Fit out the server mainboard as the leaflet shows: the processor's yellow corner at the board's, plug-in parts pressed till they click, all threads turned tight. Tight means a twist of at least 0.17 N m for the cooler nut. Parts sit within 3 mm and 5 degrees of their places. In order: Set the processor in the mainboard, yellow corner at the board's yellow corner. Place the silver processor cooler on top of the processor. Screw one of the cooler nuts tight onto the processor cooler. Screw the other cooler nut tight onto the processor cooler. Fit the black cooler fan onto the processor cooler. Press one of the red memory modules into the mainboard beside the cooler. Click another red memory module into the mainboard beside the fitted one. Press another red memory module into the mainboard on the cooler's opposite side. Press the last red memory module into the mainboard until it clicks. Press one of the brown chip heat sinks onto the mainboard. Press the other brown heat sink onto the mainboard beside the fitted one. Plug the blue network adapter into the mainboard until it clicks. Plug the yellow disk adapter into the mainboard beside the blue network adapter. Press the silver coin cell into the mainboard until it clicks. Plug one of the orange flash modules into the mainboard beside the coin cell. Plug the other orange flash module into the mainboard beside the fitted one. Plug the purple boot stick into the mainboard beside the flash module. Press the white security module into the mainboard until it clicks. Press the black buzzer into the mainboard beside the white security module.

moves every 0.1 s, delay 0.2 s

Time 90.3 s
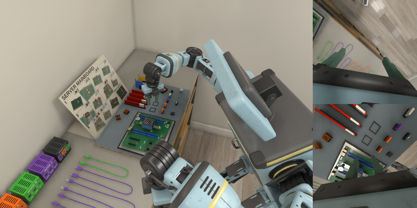C543 R500711476499600499585501552036e559668526 L505666321500600500517500402110e567629278

R533500536500455500500
R533500536500454499500e548504511
R533500535500455499500e547506508
R531500534500457500500e546507504
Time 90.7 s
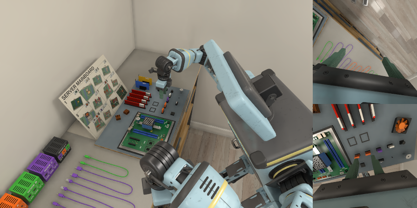C543 R515711492499600499533501594036e580669534 L505667321500600500517500402110e567629278

R530500533500458500500e544505501
R530500533500458499500e542505499
R530502533500460500500e543504496
R530506533500464500500e541496493
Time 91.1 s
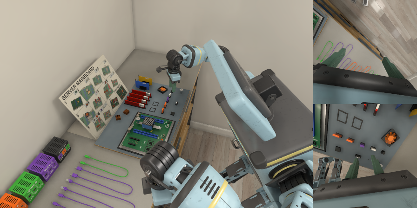C543 R528712506499600499475501597036e600672535 L505667321500600500517500402110e567629278

R525515527501472500500
R517525518501481500500
R510528511500489500500
R504524505
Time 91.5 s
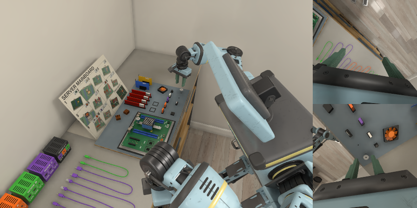C543 R542715521499600499424500565036e618672533 L505667321500600500518500402110e567630278

R501514501500499500500
hold
hold
R499500500
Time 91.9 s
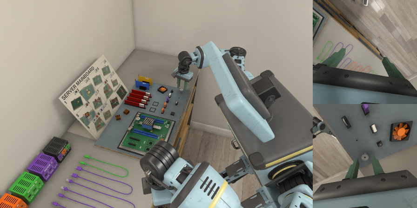C543 R545725524499600499418500557036e622671531 L505667321500600500517500402110e567630278

hold
R500501500
R500504500
R500508500
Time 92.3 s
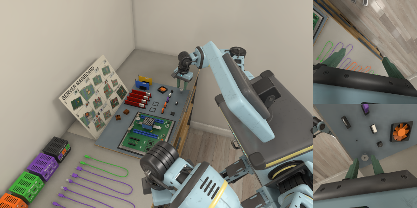C543 R545725524499600499418500557036e622671531 L505667321500600500517500402110e567630278

R499512500
R499513500
R500509500
R500503500501500500475
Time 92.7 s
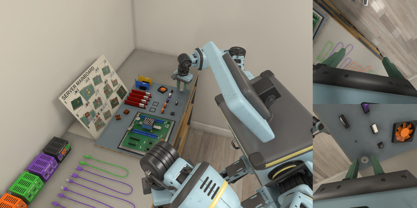C543 R545729524499600499418500557036e622671531 L505667321500600500517500402110e567630278

hold
R500500500500500500500
hold
R500498500
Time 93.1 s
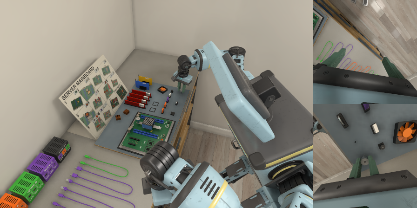C543 R545731524499600500418499557021e622671532 L505667321500600500517500402110e567630278

R500492500
R499485497500499500500
R496479490500496500500e495502502
R491477479500489500500e487504504
R484480466500476500500e475500506
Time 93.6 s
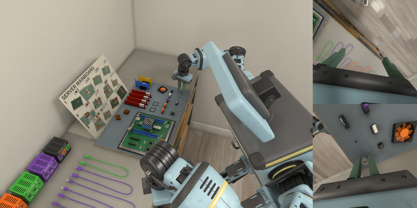C543 R545727524499600500418499557021e622670532 L505667321500600500517500402110e567630278

R481486457500464499500e464500507
R481491457500458499500e461499506
R481494460499455500500e461500504
R482496461499455500500e460501502
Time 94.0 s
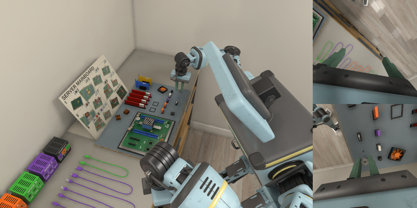C543 R539719510500600500403500525021e611671534 L505667321500600500518500402110e567630278

R482497460499455500500e458500500
R483498460500455500500
R482498460500455500500
R482499461499455500500
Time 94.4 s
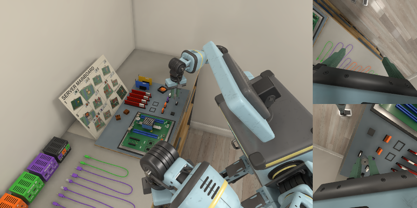C543 R531717494500600500406500466021e593671535 L505667321500600500517500402110e567630278

R482499461499455500500
R482499461500455500500
R482500460500455500500
R482500459499455500500e455498479
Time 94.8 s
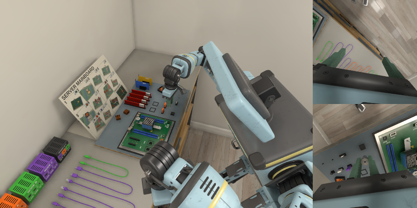C543 R522716475500600499458499409021e573671532 L505667321500600500517500402110e567630278

R482500459499458500500
R481501456500465501500
R481503458500475501500
R487505471500487500500
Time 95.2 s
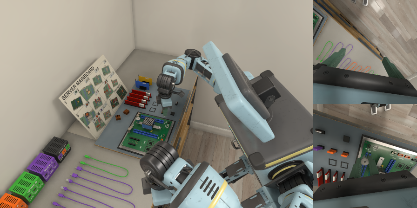C543 R514716456501600499524499403021e552671523 L505667321500600500517500402110e567630278

R493506484
R497504494
hold
hold
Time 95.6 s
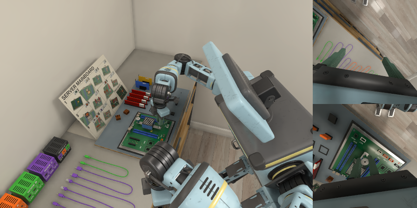C543 R508718443501600500547500412021e539672513 L505667321500600500517500402110e567630278

hold
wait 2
R501501501
hold
R500501500
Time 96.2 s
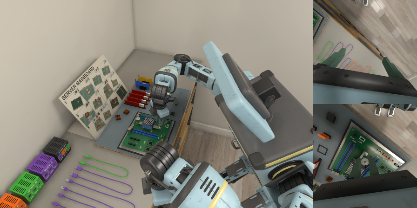C543 R508718443500600500546499411021e539672512 L505667321500600500517500402110e567630278

hold
hold
R500500500499485500500
R500501500499471500500e502497502
R500502500500467501500
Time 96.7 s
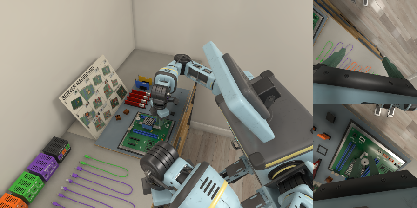C543 R508719443500600499549499413021e539672513 L505667321500600500517500402110e567630278

R500503500500469501500
R500504500500481500500
R500504500500494500500
R500506500
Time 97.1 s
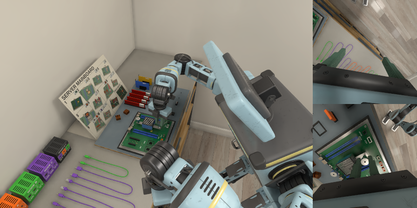C543 R508720443500600499583499444021e540672513 L505667321500600500517500402110e567630278

R500507500
R500506500
R500504500
hold
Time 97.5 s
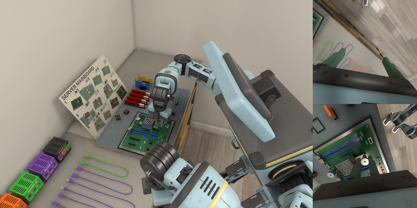C543 R508722443500600499584499446021e540673513 L505667321500600500517500402110e567630278

hold
R499501500500523500500
R499501500500547500500
R499501500500555500500e499498499
R499501500500557500500
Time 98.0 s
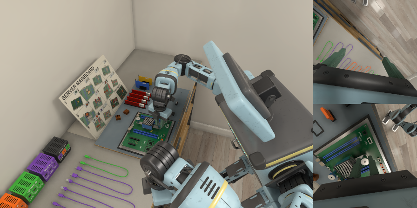C543 R508723443500600499576499435021e540673513 L505667321500600500517500402110e567630278

R499501500500557500500
R499501500500557500500
R499501500500556500500e500498500
R499501500500556499500
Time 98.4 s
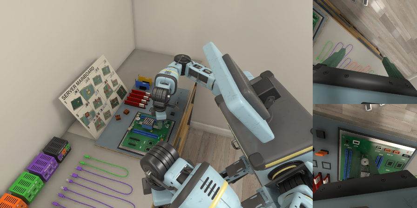C543 R508723443500600499501499400021e540673513 L505667321500600500517500402110e567630278

R499500500500556499500
R499500500500556500500
R499500501500556500500e501498501
R499500501500557500500
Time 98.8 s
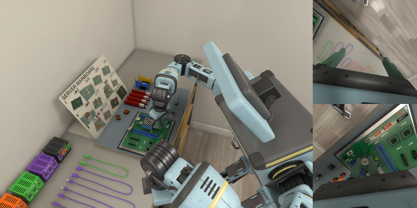C543 R508723443500600499433499426021e540673513 L505666321500600500517500402110e567630278

R499500501500556500500
R500500501500556500500
R500500501500557500500e500498500
R500500500500556500500
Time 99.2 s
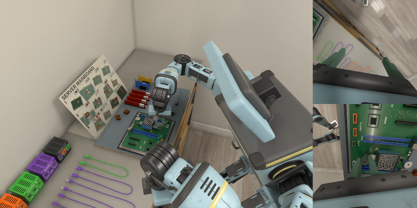C543 R508723443500600499401500513021e540673513 L505667321500600500517500402110e567630278

R500500500500556500500
R500500500500556500500e500498500
R500500500500556500500
R500500500500556500500
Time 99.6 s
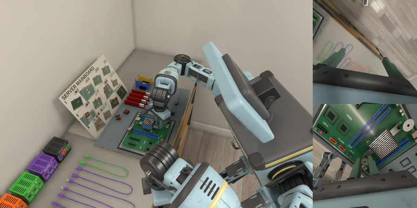C543 R508723443500600499445501584021e540673513 L505667321500600500517500402110e567630278

R500500500499556500500
R500500500499556500500e502498502
R500500500499556500500
R500500500499556500500
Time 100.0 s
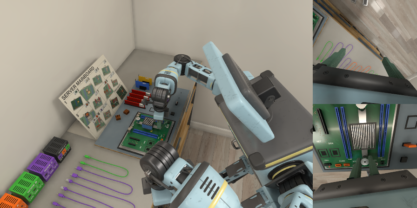C543 R508723443500600499527501596021e540673513 L505667321500600500517500402110e567630278

R500500500499555500500
R500500500499537500500e501498501
R500500500499514500500
R500500500499503500500
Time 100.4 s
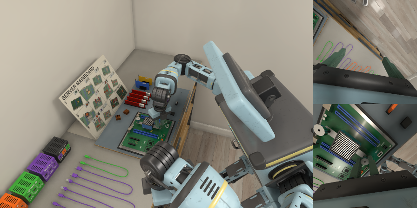C543 R508723443500600499590501544021e540673513 L505667321500600500517500402110e567630278

hold
R500500500500498500510
R500500500500481500507
R500500500500459500500
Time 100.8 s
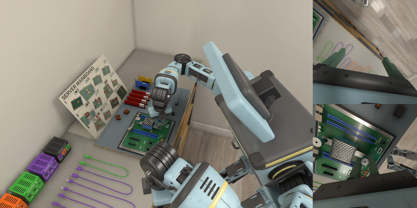C543 R508723443500600499595501531021e540672513 L505667321500600500517500402110e567630278

R500500500500447500500
R500500500500444500500e500499500
R500500500500444500500
R500500500500444500500
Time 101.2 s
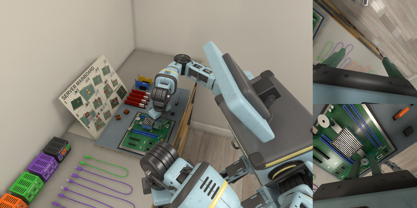C543 R508723443500600499567501574028e540673513 L505667321500600500517500402110e567630278

R500500500500444500500
R500500500500444501500e501498501
R500500500500443501500
R500500500500444500500
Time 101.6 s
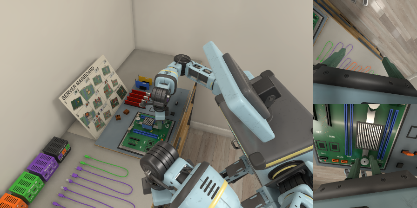C543 R508723443500600499488501599028e540673513 L505667321500600500517500402110e567630278

R500501500500445500500
R499500500500445500500e499499499
R500500500500444500500
R500499500500444500500
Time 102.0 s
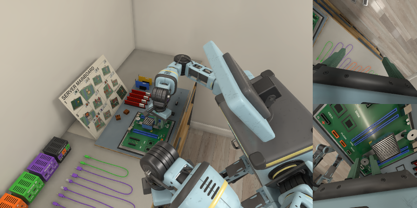C543 R508723443500600499416500555028e540673513 L505667321500600500517500402110e567630278

R500499500500444500500e500499500
R500500500500444500500
R500500500500444500500
R500501500500444500500
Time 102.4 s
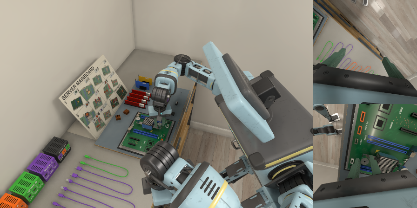C543 R508723443500600499404500473028e540673513 L505666321500600500517500402110e567630278

R500500500500445500500e500498500
R500500500500445500500
R500500500500444500500
R500501500500443500500
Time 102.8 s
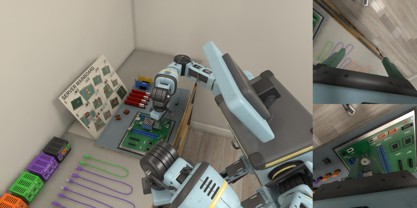C543 R508723443500600499448499415028e540673513 L505667321500600500517500402110e567630278

R500500500500444500500e500498500
R500500500500445500500
R500499500500445500483
R500500500500473500500
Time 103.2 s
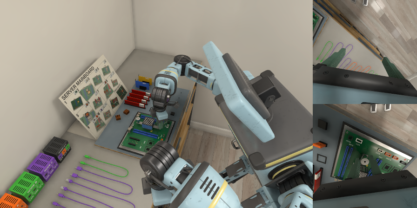C543 R508723443500600499540499408028e540673513 L505667321500600500517500402110e567630278

R500500500500519500500
R500500500500548500500e500498500
R500500500500556500500
R500500500500556500500
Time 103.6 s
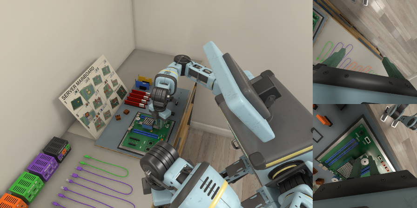C543 R508723443500600499567499425021e540674513 L505667321500600500517500402110e567630278

R499500500500556500500e500498500
R499500500500556500500
R499500500500556500500
R500500500500556500500
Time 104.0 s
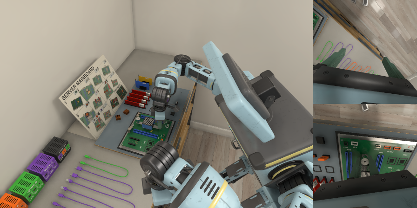C543 R508723443500600499488499401021e540673513 L505666321500600500517500402110e567630278

R500500500500556500500e500498500
R500500500500556500500
R500500500500556499500
R500500500500556499500
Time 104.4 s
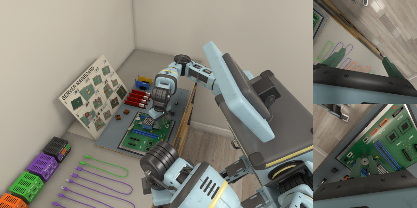C543 R508723443500600499417499444021e540673513 L505667321500600500517500402110e567630278

R500500500500556500500e500499500
R500500500500556500500
R500500500500556500500e500498500
R500500500500556500500
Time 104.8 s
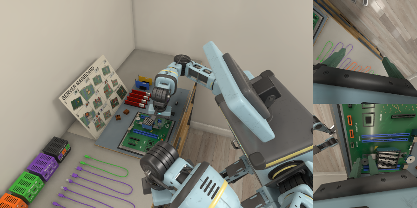C543 R508723443500600499403500526021e540673513 L505667321500600500517500402110e567630278

R500500500500556500500
R500500500500556500500e500498501
R500500500499556500500
R500500500499556500500
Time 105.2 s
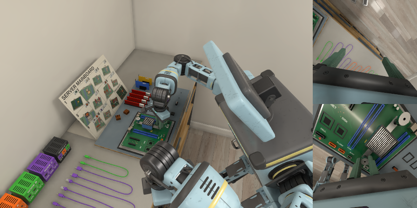C543 R508723443500600499447500585021e540673513 L505667321500600500517500402110e567630278

R500500500499557500500
R500500500499556500500e500498499
R500500500499556500500
R500500500499556500500
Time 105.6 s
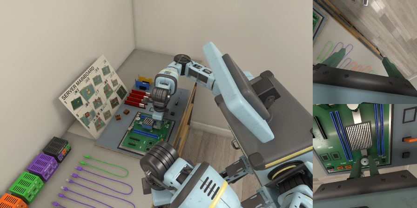C543 R508723443500600499539501592021e540673513 L505667321500600500517500402110e567630278

R500500500499546500500
R500500500500524500500
hold
hold
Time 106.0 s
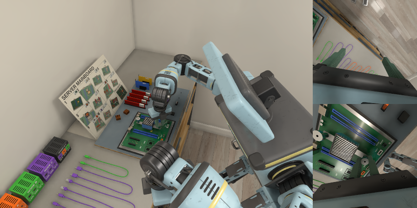C543 R508723443500600499593500536021e540673513 L505667321500600500517500402110e567630278

R500500500500476500510e501497501
R500500500500452500507
R500500500500445500500
R500501500500444500500
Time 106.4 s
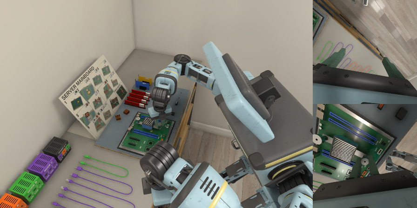C543 R508723443500600499589501545022e540673513 L505667321500600500517500402110e567630278

R500500500500444500500e500497500
R500499500500444500500
R500499500500444500500
R500500500500444500500
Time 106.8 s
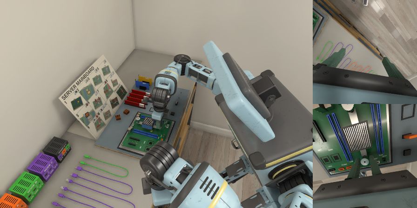C543 R508723443500600499525501597028e540672513 L505667321500600500517500402110e567630278

R500501500500444500500
R500501500500444500500e501499502
R500500500499444500500
R500499500500444500500
